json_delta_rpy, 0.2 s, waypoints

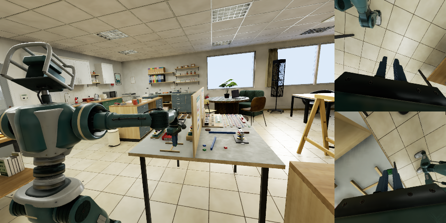R 360 -557 94, 0 0 -100, -92 39 0, 13. L 300 380 113, 1 0 -100, -2 100 0, 19. Base. Camera -563 -702 492, 96 19 -19, 18 -98 -7

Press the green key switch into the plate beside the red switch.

{"right": {"position": {"x": 0.9, "y": -0.1, "z": -0.4}, "grip": 0.09}, "left": {"position": {"x": 0.8, "y": 0.1, "z": -0.4}, "rotation": {"roll": 0.0, "pitch": 0.1, "yaw": 0.0}}, "base": {"forward": 51.3, "left": 3.0, "turn_left": 2.6}}
